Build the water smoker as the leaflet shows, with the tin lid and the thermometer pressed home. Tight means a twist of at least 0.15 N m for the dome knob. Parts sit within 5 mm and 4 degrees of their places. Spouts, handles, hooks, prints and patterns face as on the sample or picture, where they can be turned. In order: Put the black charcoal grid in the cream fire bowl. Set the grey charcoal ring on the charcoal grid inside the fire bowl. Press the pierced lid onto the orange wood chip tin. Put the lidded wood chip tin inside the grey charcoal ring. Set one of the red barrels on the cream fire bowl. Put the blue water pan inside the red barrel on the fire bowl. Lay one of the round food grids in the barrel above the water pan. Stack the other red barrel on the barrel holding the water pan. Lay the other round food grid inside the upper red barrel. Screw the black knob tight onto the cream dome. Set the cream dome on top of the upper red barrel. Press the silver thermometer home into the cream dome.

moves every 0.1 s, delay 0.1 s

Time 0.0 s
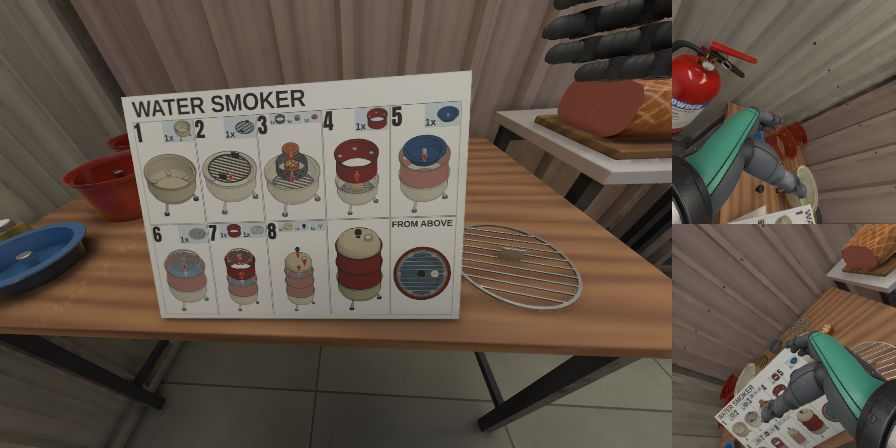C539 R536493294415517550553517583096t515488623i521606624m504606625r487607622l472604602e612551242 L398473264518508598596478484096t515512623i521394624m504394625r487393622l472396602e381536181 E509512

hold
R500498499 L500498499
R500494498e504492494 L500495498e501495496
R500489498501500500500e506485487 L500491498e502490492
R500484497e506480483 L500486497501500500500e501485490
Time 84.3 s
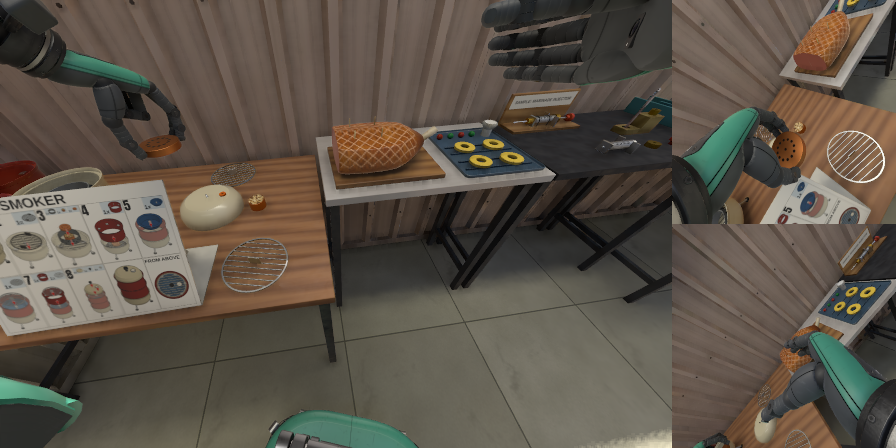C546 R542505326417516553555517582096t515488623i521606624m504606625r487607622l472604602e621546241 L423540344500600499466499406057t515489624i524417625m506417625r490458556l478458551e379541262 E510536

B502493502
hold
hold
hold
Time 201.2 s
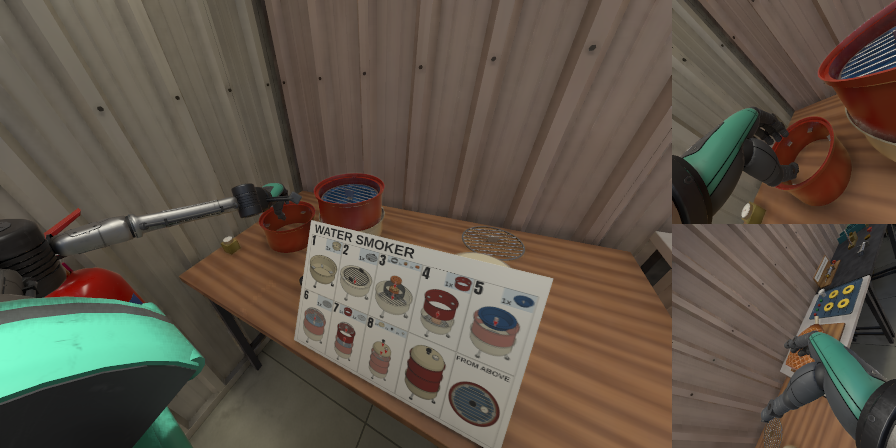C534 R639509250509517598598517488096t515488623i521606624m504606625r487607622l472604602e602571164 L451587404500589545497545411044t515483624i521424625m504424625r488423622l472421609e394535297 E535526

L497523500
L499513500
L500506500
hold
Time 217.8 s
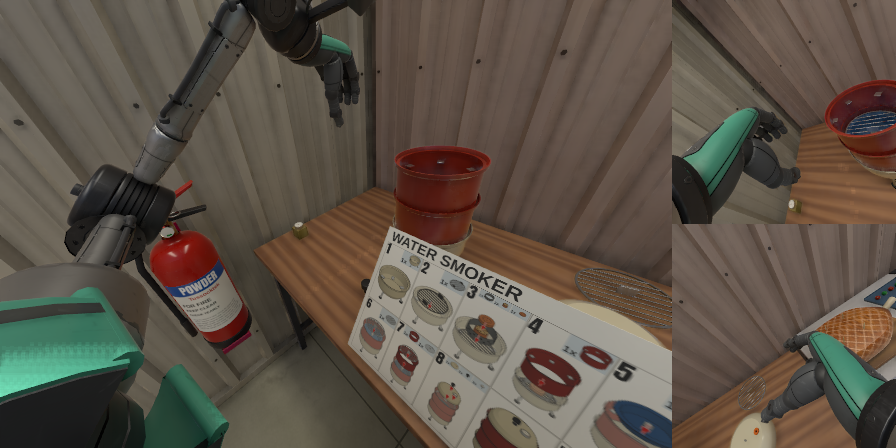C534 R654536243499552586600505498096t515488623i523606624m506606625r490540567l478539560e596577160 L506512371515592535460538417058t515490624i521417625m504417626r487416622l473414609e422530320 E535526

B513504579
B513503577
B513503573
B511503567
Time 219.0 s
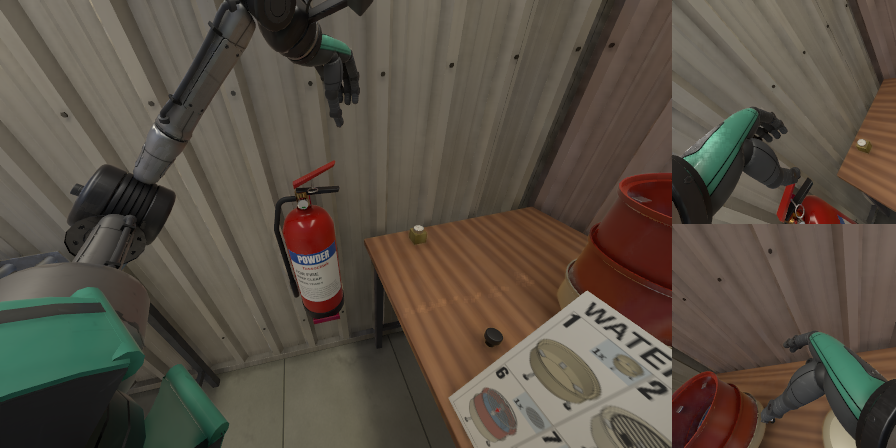C534 R654536243499552586600505498096t515488623i523606624m506606625r490540567l478539560e596577160 L506512371515592535460538417058t515490624i521417625m504417626r487416622l473414609e421530320 E535526

hold
hold
hold
L500500500
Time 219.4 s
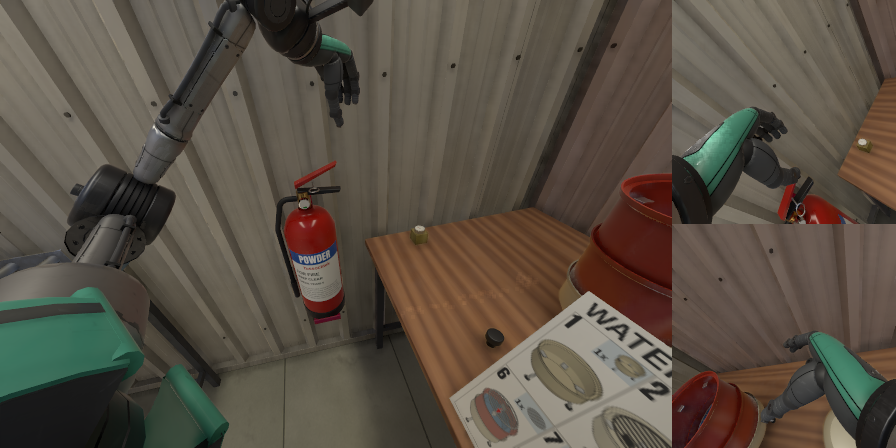C534 R654536243499552586600505498096t515488623i523606624m506606625r490540567l478539560e596577160 L506512371515592535460538417058t515490624i521417625m504417626r487416622l473414609e422530320 E535526

hold
hold
E493500
E473500
E442500
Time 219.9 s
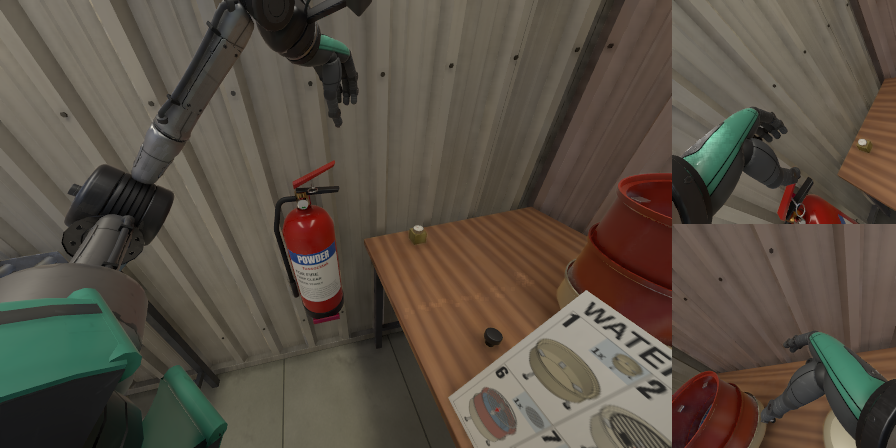C534 R654536246498552586600505499096t515488623i523606624m506606625r490540567l478539560e597577161 L504512371515592535461538416058t515490624i521417625m504417626r487416622l473414609e420530319 E534526

E408500
E380500
E364500
E361500
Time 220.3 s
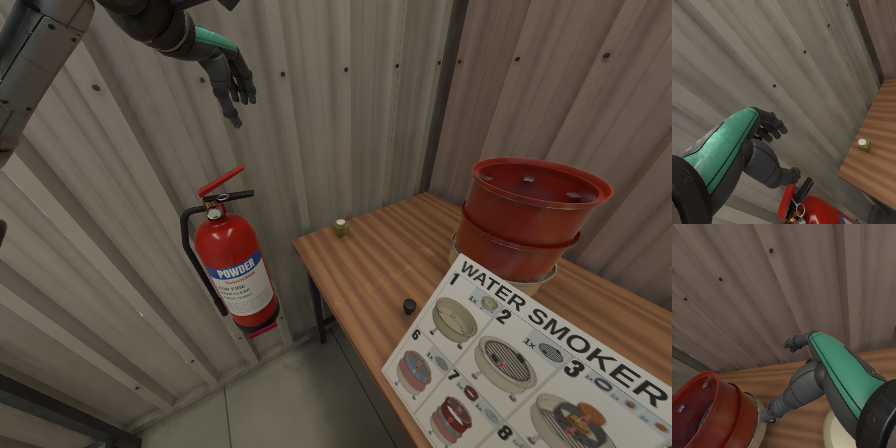C536 R635535302466552578593505537096t515488623i523606624m506606625r490540567l478539560e614576202 L448512361500592538496538408058t515490624i521417625m504417626r487416622l473414609e391529281 E512526

E373500
E398500
E434500
hold
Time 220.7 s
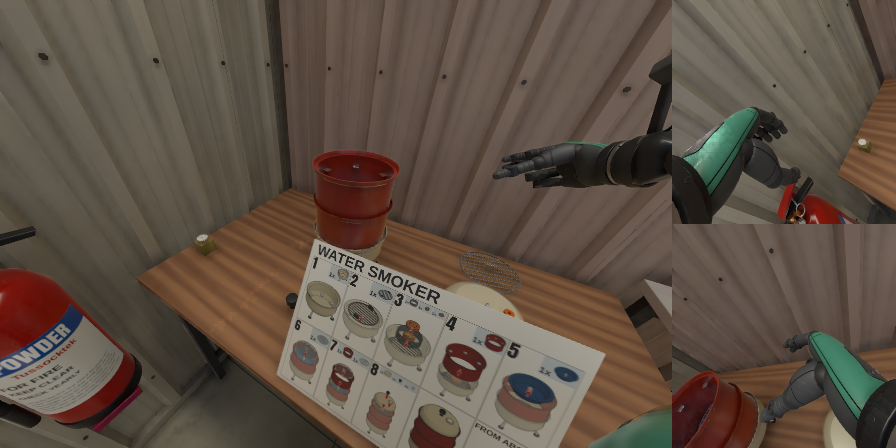C535 R579535358431552551562505578096t515488623i523606624m506606625r490540567l478539560e611576262 L388512317481592533542538418058t515490624i521417625m504417626r487416622l473414609e378529219 E482526

hold
hold
hold
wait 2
R500491500499499497500t500501500i500497501m500499500
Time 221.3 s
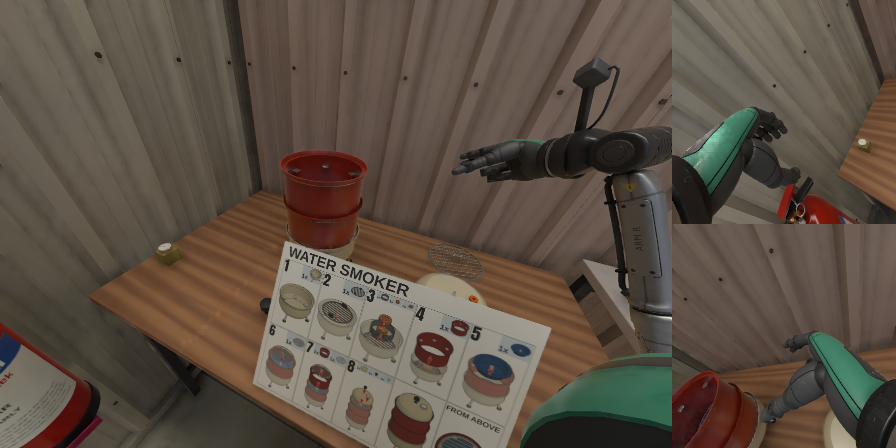C535 R569536364428552546556505583096t515488623i523606624m506606625r490540567l478539560e608576270 L382512308479592532549538421058t515490624i521417625m504417626r487416622l473414609e379529210 E477526

R501485501498498494500t500506501i500490501m500493500
R506494504497496491500t500512501i501485501m500488500
R512509508496495489500t500514501i501488500m500488500
R516522512496495487500t500511501i500490500m500488500
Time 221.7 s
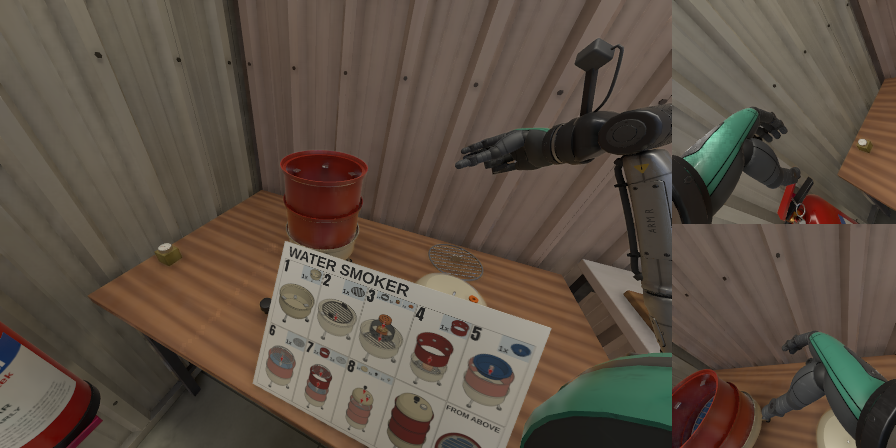C535 R570533365431559542553502584089t515494624i523595626m506600625r490540567l478539560e611570272 L382512308479592532549538421058t515490624i521417625m504417626r487416622l473414609e379529210 E477526

R518530514496494486500t500508500i500489500m500488500
R519535514495494486500t500508500i500488500m500488500
R519536514495495486500t500509500i500489500m500488500
R519537514496495486500t500510500i500488500m500488500
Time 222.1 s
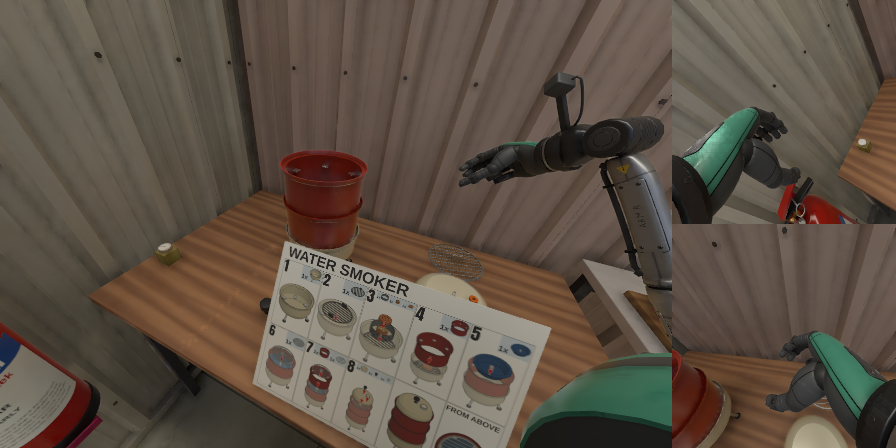C535 R578545370441574532546498589061t515507625i524581626m506584625r490540567l478539560e613568271 L382512308479592532548538421058t515490624i521417625m504417626r487416622l473414609e379529210 E477526

R519537514496495486500t500510500i500488500m500488500
R519537514496495486500t500510500i500494500m500488500
R519538514496495486500t500510500i500494500m500495500
R519538514496495486500t500511500m500495500
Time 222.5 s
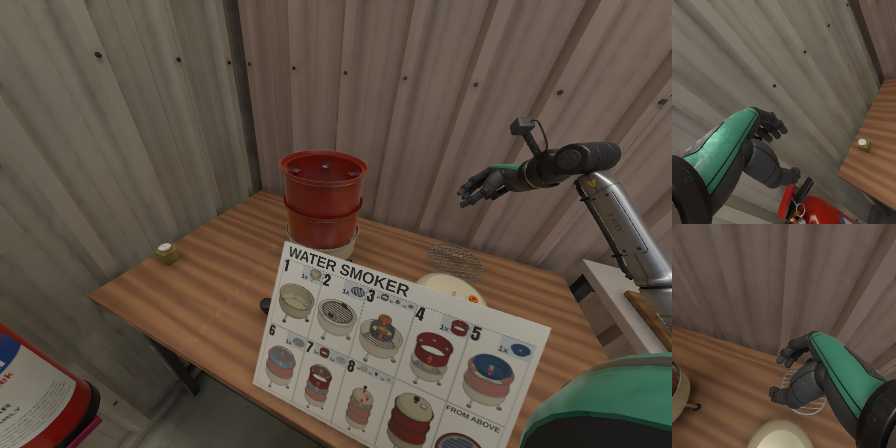C535 R587562376456587522538496593035t515519625i524567626m506569625r490540567l478539560e614565270 L382512308479592532549538421058t515490624i521417625m504417626r487416622l473414609e379529210 E477526

R518538514495495486500t501509498i499492498m500495498r500500498l501500499e502491505
R518537515495495486500t500502500i500499500m500498500r500500499l501500500e501491507
R518537515496495486500t500504499i500499500m500498500e501489508
R518538515496495487500t501515496i499495498m500494498r500501498l500500499
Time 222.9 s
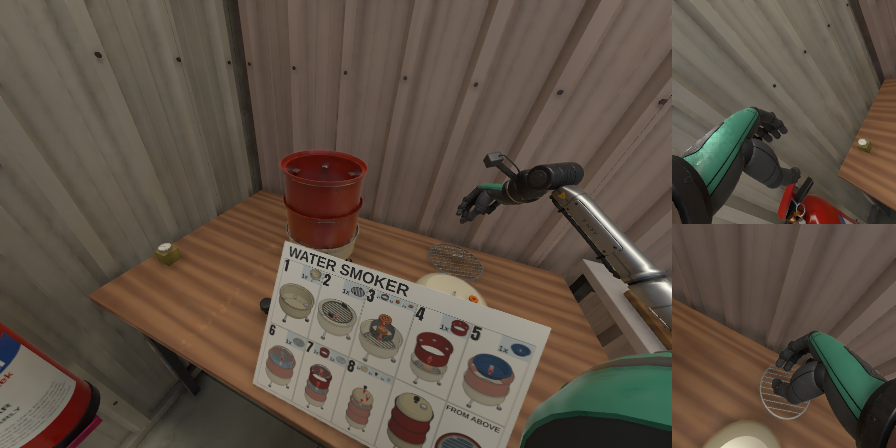C535 R596580381474596512529496596018t516529624i523561625m506563624r490540566l479539559e615561272 L382512308479592532549538421058t515490624i521417625m504417626r487416622l473414609e379529210 E477526

R518538514496495487500t500502500i500500499m500499500r500500501l500500501
R517538514496495486500t499496501i500503501m500502501r500500501e495493513
R516539514496495486500l500500501e490503515
R514538513497495487500e487511515
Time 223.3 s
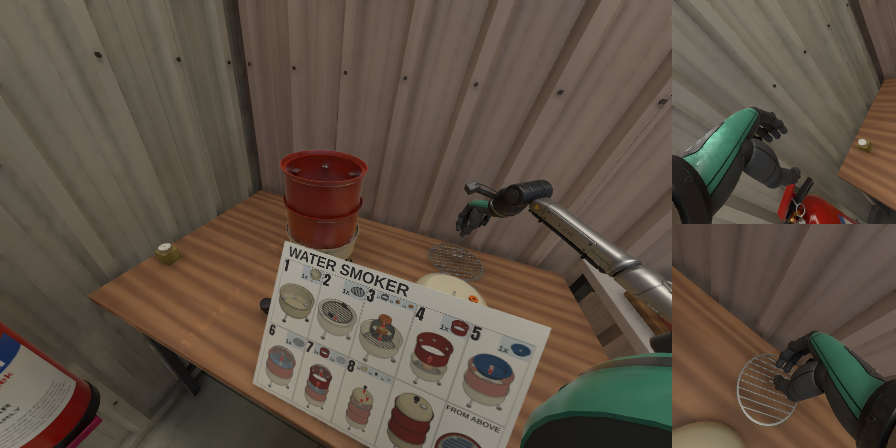C535 R606597387494600504520498598013t515534623i523562624m506562625r490540566l479539560e615556277 L382512308479592532548538421058t515490624i521417625m504417626r487416622l473414609e379529210 E477526

R511535511497495488500e486513513
R505527507498496491500e488512510
R501519503499498494500
R500511500499499496500
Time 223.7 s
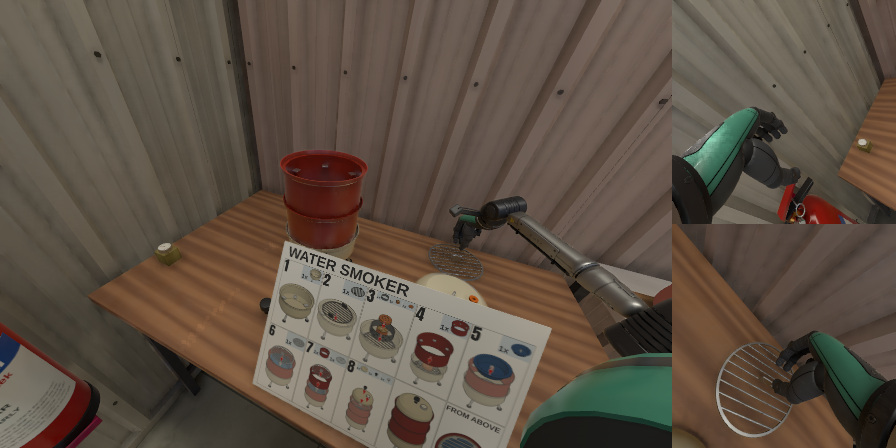C535 R611611391511599499513500599020t515529624i523564626m506564626r490540566l479539560e609561283 L382512308479592532548538421058t515490624i521417625m504417626r487416622l473414609e379529210 E477526

R499505500
hold
hold
hold
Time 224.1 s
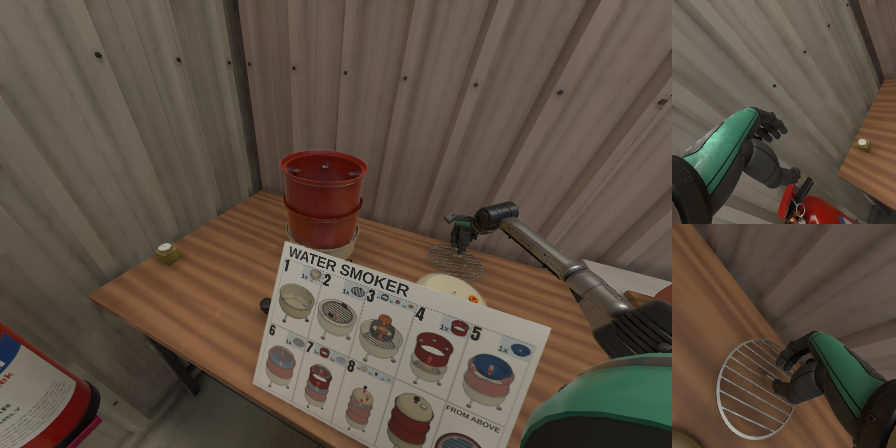C535 R612615391515599498512501599020t515529624i523564626m506564626r490540566l479539560e608562284 L382512308479592532549538421058t515490624i521417625m504417626r487416622l473414609e379529210 E477526

hold
hold
R500499500
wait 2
R503506497
R507512495t500503500i500496500m500497500
R506516496501501500500t500505500i500494500m500495500
